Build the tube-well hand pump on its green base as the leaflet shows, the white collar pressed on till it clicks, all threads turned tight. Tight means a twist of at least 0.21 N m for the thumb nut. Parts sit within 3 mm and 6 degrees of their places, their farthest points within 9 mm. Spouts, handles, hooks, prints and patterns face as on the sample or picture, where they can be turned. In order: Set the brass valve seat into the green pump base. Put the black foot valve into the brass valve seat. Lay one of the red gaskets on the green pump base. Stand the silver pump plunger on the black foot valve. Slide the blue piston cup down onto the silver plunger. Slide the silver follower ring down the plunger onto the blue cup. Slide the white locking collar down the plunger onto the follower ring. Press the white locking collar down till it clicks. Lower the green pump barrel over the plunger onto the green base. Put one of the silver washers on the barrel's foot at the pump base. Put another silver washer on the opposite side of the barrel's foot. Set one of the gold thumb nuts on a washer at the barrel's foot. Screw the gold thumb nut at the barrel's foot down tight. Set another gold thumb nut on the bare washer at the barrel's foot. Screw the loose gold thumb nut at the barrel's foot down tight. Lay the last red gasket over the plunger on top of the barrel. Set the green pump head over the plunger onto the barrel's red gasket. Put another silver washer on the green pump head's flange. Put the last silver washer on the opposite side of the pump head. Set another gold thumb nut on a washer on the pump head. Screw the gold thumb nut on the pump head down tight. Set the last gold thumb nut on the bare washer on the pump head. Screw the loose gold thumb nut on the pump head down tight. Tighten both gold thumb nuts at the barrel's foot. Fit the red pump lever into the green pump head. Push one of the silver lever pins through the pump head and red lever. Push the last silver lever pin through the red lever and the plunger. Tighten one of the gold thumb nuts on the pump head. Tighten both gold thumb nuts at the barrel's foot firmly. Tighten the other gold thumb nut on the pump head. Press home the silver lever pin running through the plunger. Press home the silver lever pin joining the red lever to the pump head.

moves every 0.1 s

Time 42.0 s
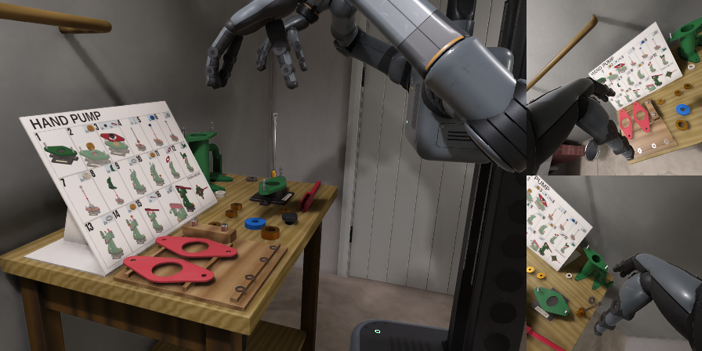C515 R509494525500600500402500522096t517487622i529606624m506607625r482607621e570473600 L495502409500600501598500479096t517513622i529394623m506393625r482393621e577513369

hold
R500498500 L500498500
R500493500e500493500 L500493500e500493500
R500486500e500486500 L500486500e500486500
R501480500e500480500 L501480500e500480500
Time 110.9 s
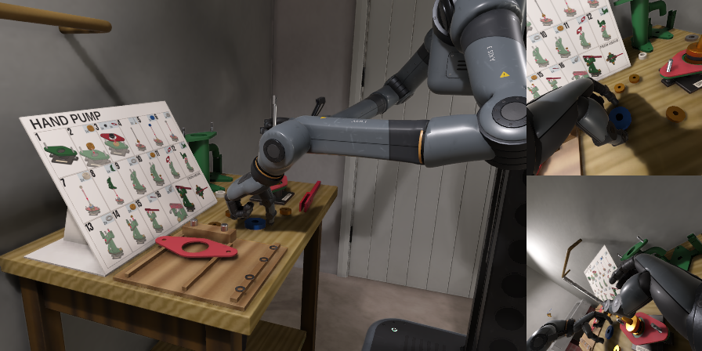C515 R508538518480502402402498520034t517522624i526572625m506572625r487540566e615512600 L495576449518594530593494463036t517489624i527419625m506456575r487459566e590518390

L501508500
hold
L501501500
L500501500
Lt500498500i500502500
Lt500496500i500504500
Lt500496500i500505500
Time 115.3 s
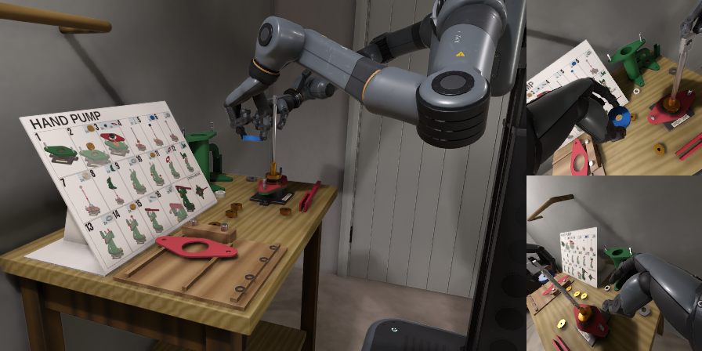C515 R502536535496564423400499504034t517522624i526572625m506572625r487540566e602475612 L493530469517598511590489458024t516482624i526427625m506456567r487458559e564509390

R492497513516496499500 L507457530497503500500t502492499
R494498511514497498500 L508458531497504500500
R496498506509498499500 L510460532497504501500
L511462534498504501500
L515467537499504500500
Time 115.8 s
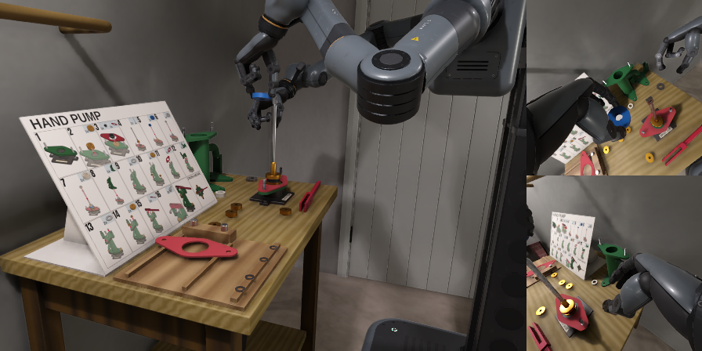C515 R499536541501578437400500499034t517522624i526572625m506572625r487540566e598467611 L497508486516599504587488453024t517482624i526427625m506456565r487458558e544502400

L517475539499505500500
L517495532499506500500
L515514522499506500500
L510515510500504500500t501493499i499507499
L504506503t501495499i499505499m500500501
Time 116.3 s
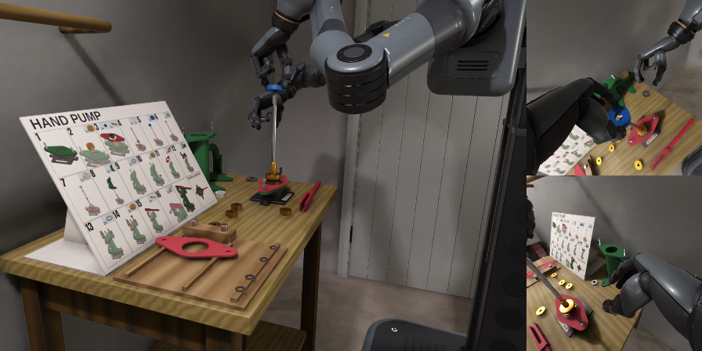C515 R499536541501578437400500499034t517522624i526572625m506572625r487540566e598468611 L505506500516599500583486446024t517482624i526427625m506456565r487458558e536501409

Lm500500502r500501501
Lr500501502
Lm500500502
hold
hold
L500501500
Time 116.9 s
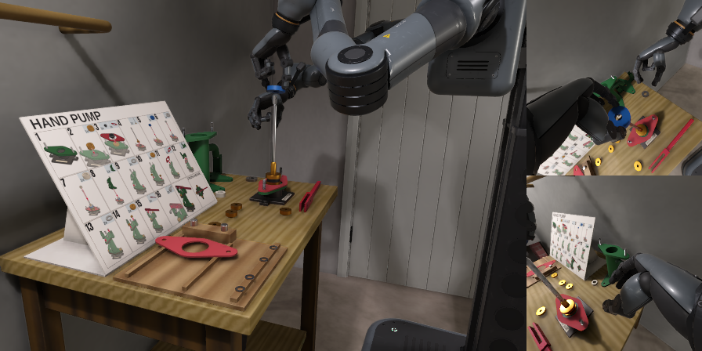C515 R499536540501578437400500499034t517522624i526572625m506572625r487540566e598468611 L505507500516599501583487445024t517482623i526427625m506456568r487459560e536501409

L499503501500500499500
L499505501500500498500
L499505501
L499505501
L500503500
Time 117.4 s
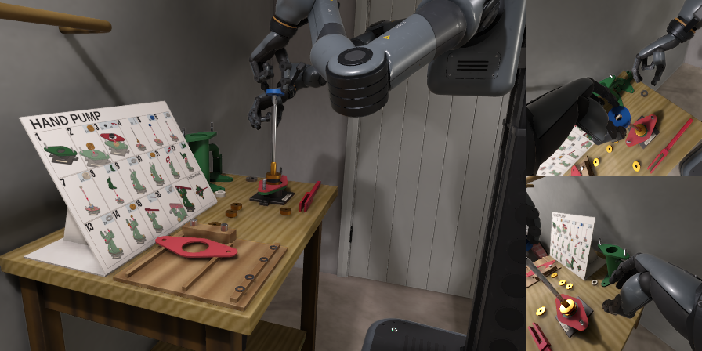C515 R499536540501578437400500499034t517522624i526572625m506572625r487540566e598468611 L505509501518598501582485445024t517482623i526427625m506456568r487459560e537502409

L500501498
L499500497
L499500497
L499501497503500499500
L499502496509500496500
